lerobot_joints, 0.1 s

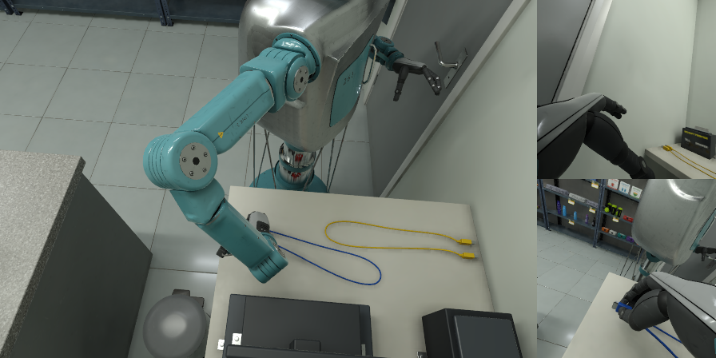R joints 18 104 -67 108 124 -69 -115, 98 -467 64, -34 -11 -93, -32 95 0, 6, tips 17 49 120, 21 69 127, 5 71 124. L joints -46 6 15 128 123 -37 -56, 279 192 133, 52 -80 -30, -80 -32 -51, 96, tips 15 12 123, 21 -106 124, 4 -106 125. Torso joints 434. Base. Camera 312 -715 936, -26 42 -87, 83 56 3
{"right_j1.pos": 18.3, "right_j2.pos": 103.5, "right_j3.pos": -66.6, "right_j4.pos": 108.4, "right_j5.pos": 123.9, "right_j6.pos": -69.2, "right_j7.pos": -114.7, "right_grip.pos": 6, "right_thumb_x.pos": 17.2, "right_thumb_y.pos": 49.1, "right_thumb_z.pos": 119.7, "right_index_x.pos": 20.7, "right_index_y.pos": 68.8, "right_index_z.pos": 126.7, "right_middle_x.pos": 4.7, "right_middle_y.pos": 70.9, "right_middle_z.pos": 124.2, "left_j1.pos": -45.6, "left_j2.pos": 5.7, "left_j3.pos": 14.7, "left_j4.pos": 128.2, "left_j5.pos": 123.0, "left_j6.pos": -36.7, "left_j7.pos": -55.9, "left_grip.pos": 100, "left_thumb_x.pos": 15.1, "left_thumb_y.pos": 11.9, "left_thumb_z.pos": 123.1, "left_index_x.pos": 21.2, "left_index_y.pos": -105.6, "left_index_z.pos": 124.2, "left_middle_x.pos": 4.1, "left_middle_y.pos": -106.2, "left_middle_z.pos": 125.3, "t1.pos": 433.5, "forward.pos": 0.0, "left.pos": 0.0, "turn_left.pos": 0.0}

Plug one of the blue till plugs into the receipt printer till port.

{"right_j1.pos": 18.3, "right_j2.pos": 103.5, "right_j3.pos": -66.6, "right_j4.pos": 108.4, "right_j5.pos": 123.9, "right_j6.pos": -69.2, "right_j7.pos": -114.7, "right_grip.pos": 0, "right_thumb_x.pos": 19.2, "right_thumb_y.pos": 59.1, "right_thumb_z.pos": 114.7, "right_index_x.pos": 20.3, "right_index_y.pos": 59.5, "right_index_z.pos": 124.9, "right_middle_x.pos": 3.7, "right_middle_y.pos": 65.9, "right_middle_z.pos": 125.2, "left_j1.pos": -45.6, "left_j2.pos": 5.7, "left_j3.pos": 14.7, "left_j4.pos": 128.2, "left_j5.pos": 123.0, "left_j6.pos": -36.7, "left_j7.pos": -55.9, "left_grip.pos": 100, "left_thumb_x.pos": 15.1, "left_thumb_y.pos": 11.9, "left_thumb_z.pos": 123.1, "left_index_x.pos": 21.2, "left_index_y.pos": -105.6, "left_index_z.pos": 124.3, "left_middle_x.pos": 4.1, "left_middle_y.pos": -106.1, "left_middle_z.pos": 125.3, "t1.pos": 433.5, "forward.pos": -0.1, "left.pos": 0.1, "turn_left.pos": 0.0}
